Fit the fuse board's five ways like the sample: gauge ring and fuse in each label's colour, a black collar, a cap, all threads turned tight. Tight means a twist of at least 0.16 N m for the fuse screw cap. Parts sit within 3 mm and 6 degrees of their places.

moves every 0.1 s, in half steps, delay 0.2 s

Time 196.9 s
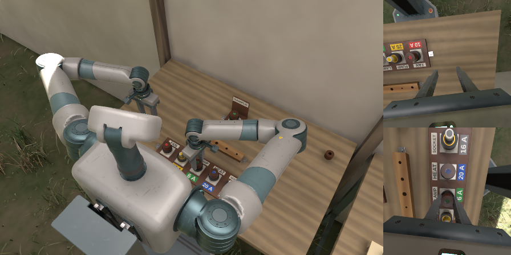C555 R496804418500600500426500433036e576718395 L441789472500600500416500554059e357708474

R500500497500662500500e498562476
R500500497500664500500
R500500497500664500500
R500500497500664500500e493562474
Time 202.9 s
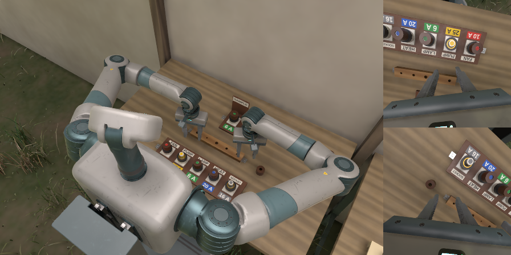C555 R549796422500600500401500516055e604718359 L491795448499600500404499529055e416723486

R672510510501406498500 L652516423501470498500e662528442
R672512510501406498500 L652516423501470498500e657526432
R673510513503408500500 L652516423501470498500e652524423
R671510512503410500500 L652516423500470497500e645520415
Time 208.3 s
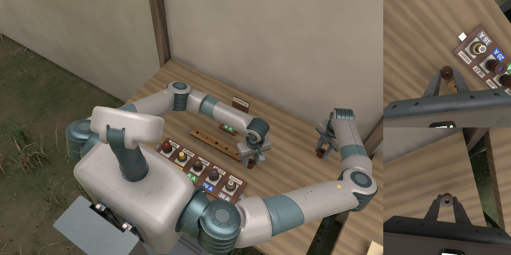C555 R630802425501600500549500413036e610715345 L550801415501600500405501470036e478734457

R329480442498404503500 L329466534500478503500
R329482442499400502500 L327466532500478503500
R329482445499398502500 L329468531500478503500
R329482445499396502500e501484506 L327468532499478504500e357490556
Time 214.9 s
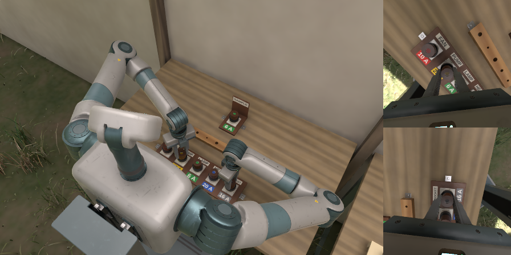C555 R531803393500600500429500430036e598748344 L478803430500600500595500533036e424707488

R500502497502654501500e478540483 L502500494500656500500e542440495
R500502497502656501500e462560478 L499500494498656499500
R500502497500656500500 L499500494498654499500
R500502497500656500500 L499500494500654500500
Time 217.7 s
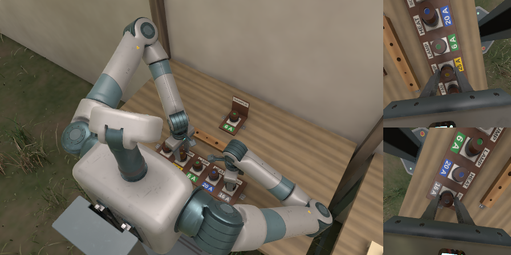C555 R531804393501600500520499598046e591760340 L479804429499600500438500421046e449676480

R497498498500346500500 L495498503501348498500
R501498496500344500500 L497500500503346500500
R501498496500344500500 L498498499502346501500
R500498497500344500500 L498500499500346500500
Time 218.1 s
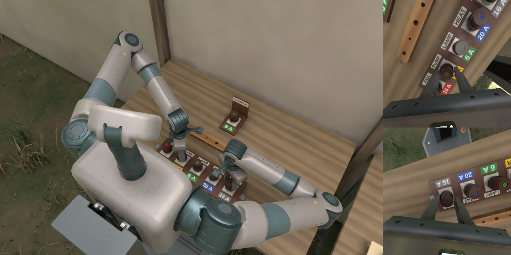C555 R531804393500600500442500581046e597749343 L479804430500600500515500401046e432696487

R498498499500344500500 L498500499500346500500
R498498499500344500500e520442526 L497500498500346500500
R498498499498344499500 L497498498500346500500
R500498497498346499500 L498498499502346501500
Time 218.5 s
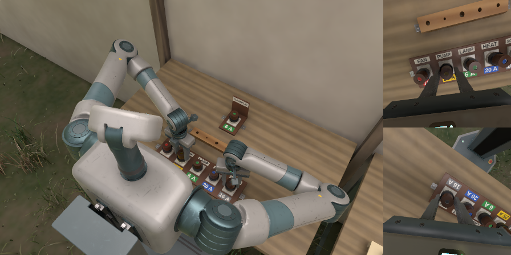C555 R531804393500600501402500520046e601741346 L479804430500600500577500436046e425706488

R498498499500350500500e509464517 L498498499502352501500
R498498499500356500500 L498500499502358501500
R498498499500356500500 L498500499500358500500e476546492
R500498497500354500500 L498500499500354500500
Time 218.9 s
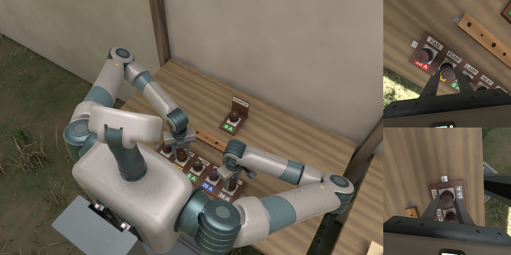C555 R531804393500600500426500433046e603733350 L479804430500600500597500524046e420715487

R498498499500350500500 L498498499500350500500
R498500499500346500500 L500500497500348500500
R498500499500344500500 L500498497500346500500e483548486
R501498498500344500500 L498500499502346501500
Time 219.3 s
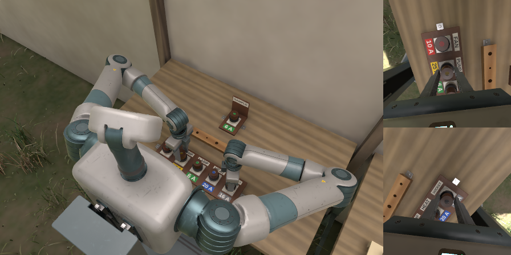C555 R531804393500600500496500400046e604727353 L479804430500600500551500586046e416722486

R501498498500348500500 L498498499502348501500e487540487
R500498497500352500500 L498500499500352500500e489532489
R498498499500354500500 L498498499500354500500
R498498499500350500500 L498500499500352500500
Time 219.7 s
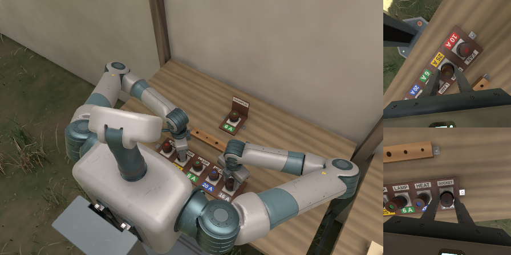C555 R531804393500600500564500424046e605719357 L479804430500600500481500598046e414730484

R498498499500348500500 L498498499500350500500e485544483
R500498497500346500500 L498498499500348500500
R500498497500344500500 L500498497500346500500
R500498497500344500500 L500500497500346500500
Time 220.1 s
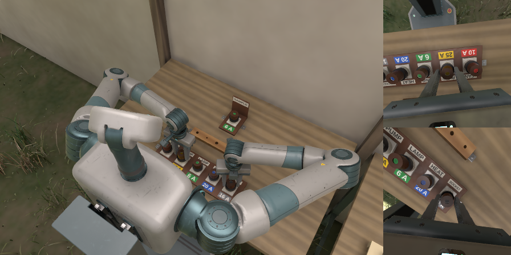C555 R531804393500600500600500504046e604711361 L479804430500600500411500545046e412736482

R500498497500354500500 L500500497500356500500e490546477
R498498499500372500500 L498500499502374501500
R498498499500406500460 L498498499502406501460
R500498497498444499460 L498498499500444500460
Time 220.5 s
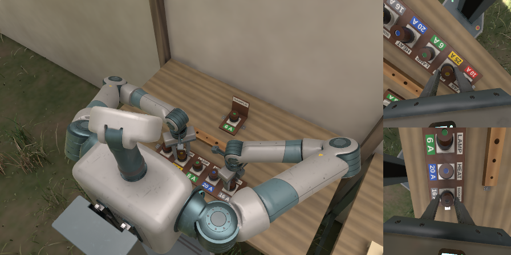C555 R531804393500600500571500570046e603703366 L479804430500600500403500475046e409744478

R500500497500474500464 L498498499500474500460
L498498499500490500490
R500500497500514500500 L498500499500514500490
R500500497498548499500 L498500499500548500490
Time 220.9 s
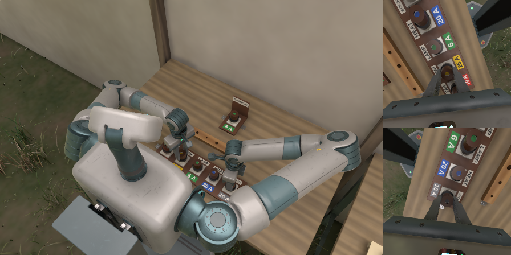C555 R531804393500600500537500593036e602698368 L479804430500600500421500438036e409748476

R500500497500588500500 L498500499501588498500
R498500499500620500500 L498500499501620498500e508456522
R498500499500640500500 L498500499500640500500
R498500499500650500500 L500500497500650500500
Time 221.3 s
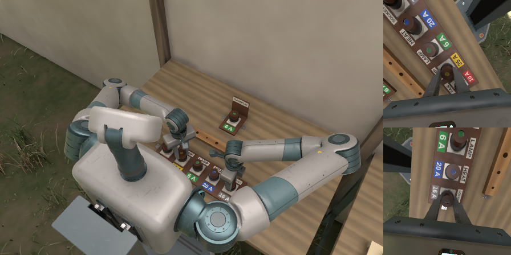C555 R531804393500600500561500580036e602700367 L479804430500600500408500462036e409746477

R498500499500656500500 L500500497501654498500e514446524
R498500499500656500500 L501500498501656498500
R498500499500658500500 L501500498498656499500
R498500499500656500500 L501500498498656499500
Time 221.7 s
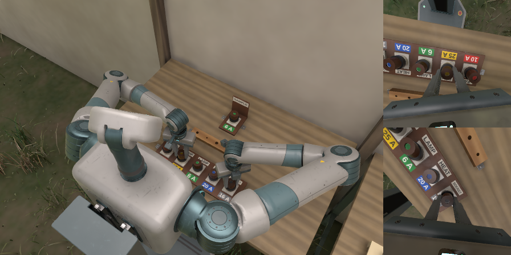C555 R531804393500600500599500511036e604709363 L478804430500600500408500540036e411738481

R498500499500658500500e502548471 L501500498498656499500e516446518
R498500499500656500500 L502500497498656499500
R501500498500658500500 L502500497498656499500
R501500498500656500500 L502500497498656499500
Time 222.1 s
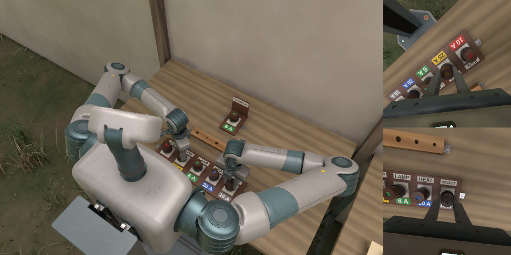C555 R531804393500600500574500432036e605718358 L478804430500600500469500595036e414730484

R501500498500658500500 L501500496498656499500e523446513
R501500498500656500500 L501500496498656499500
R500500497500658500500 L502500494498656499500
R500500497500656500500 L502500494500656500500
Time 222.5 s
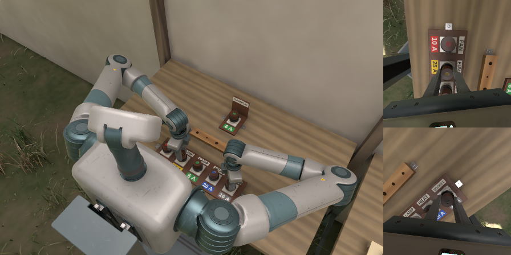C555 R531804393500600500509500400036e604726354 L478804430500600500541500591036e417722486

R500500497500658500500e490546477 L502498494500656500500
R500500497500656500500 L502498494500656500500
R500500497500656500500 L501498493500656500500e535440504
R500500497500656500500 L501498493500656500500
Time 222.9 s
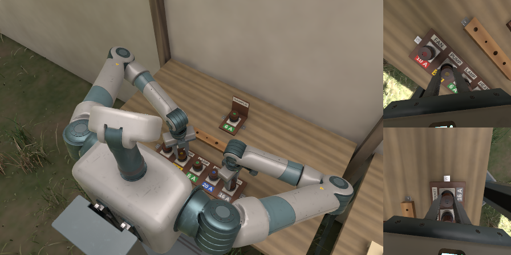C555 R531804393500600500423500436036e603734350 L478804430500600500598500519036e421714487

R500500497500658500500 L501498493500656500500
R500500497500658500500 L499498494500656500500
R500500497500658500500 L499498494500658500500
R500500497500656500500 L499498494500658500500
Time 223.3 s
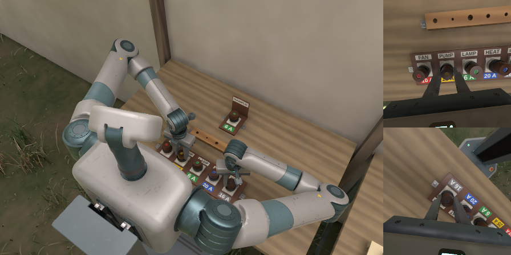C555 R531805394500600500401500516036e601742346 L479804430500600500579500439036e426705488

R500498497500656500500e475552480 L499498494500656500500
R498498496500656500500 L499498494500656500500
R498498496500658500500 L499498494500656500500
R498498496500658500500 L499498494500656500500
